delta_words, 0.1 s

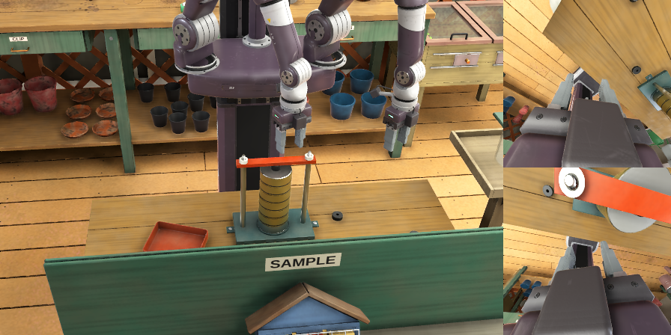R 122 944 1309, -1 100 0, -87 -1 -50, 50. L 432 978 1376, 0 100 -1, -76 -1 -65, 50. Base. Camera 1168, 1 62 79, 100 -2 0

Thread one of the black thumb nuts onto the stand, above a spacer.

R right 40 down 36 away 9 ccw 10 L right 0 tipaway 0 B500500500
